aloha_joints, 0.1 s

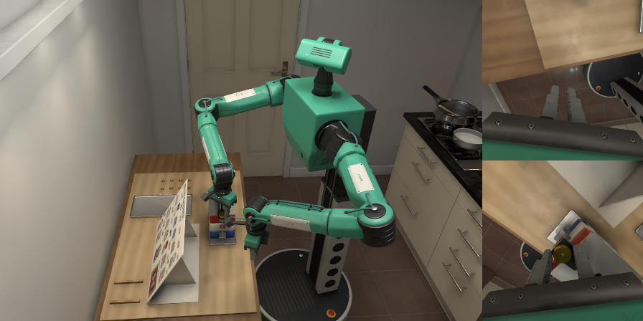R joints 81 4 -102 93 -100 79 -129, 485 106 185, 1 -1 -100, 64 -77 1, 35. L joints 104 77 -121 123 83 -74 12, 439 398 241, 0 0 -100, -55 -83 0, 14. Torso joints 829. Base. Camera 760 1292 1308, -23 -79 -57, -96 27 2
[1.823, 1.353, -2.111, 2.153, 1.448, -1.294, 0.217, 0.13, 1.415, 0.068, -1.772, 1.619, -1.748, 1.372, -2.250, 0.32, 0.829, 0.000, 0.000, 0.000]

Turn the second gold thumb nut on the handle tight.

[1.823, 1.353, -2.111, 2.153, 1.448, -1.294, 0.217, 0.13, 1.415, 0.067, -1.772, 1.620, -1.747, 1.374, -2.249, 0.00, 0.829, 0.000, 0.000, 0.000]
